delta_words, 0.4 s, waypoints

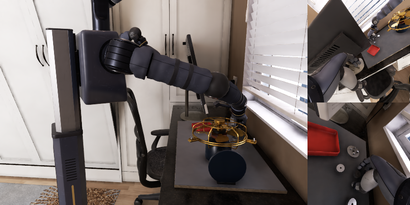R 418 428 1083, -1 100 0, 42 0 91, 30, tips 15 15 124, 15 76 125, 7 44 72, -10 40 63, -22 39 56. L -5 94 1289, -1 100 1, -100 -1 9, 56, tips 15 -11 124, 23 -83 125, 7 -82 125, -10 -40 66, -21 -39 60. Base. Camera 454, 0 23 97, 100 2 0

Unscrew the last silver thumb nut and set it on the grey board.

R up 8 away 1 tipaway 0 close 2t500504500i499503500m500499503r500500503l501500503 L right 17 down 9 near 28 cw 2 open 1t500500500i500500500m500500500r500500501l501500500 B500500500
